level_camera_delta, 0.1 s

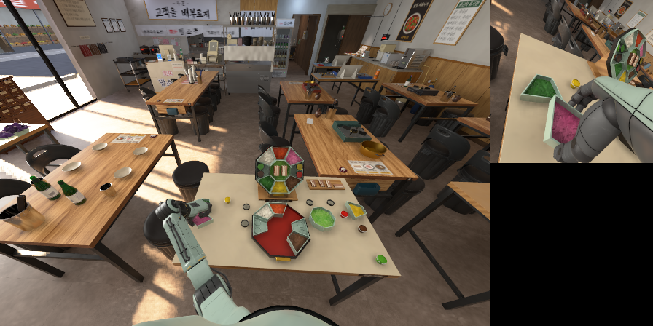R -242 787 484, -1 100 0, 62 0 78, 76, tips 19 8 149, 31 104 150, 9 103 150, -13 52 67. Base. Head 38 40. Camera 1684, 0 64 77, 100 0 0

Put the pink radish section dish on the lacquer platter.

R536496504500501499485t501516499i499493500m500492499r500500500 B500500500
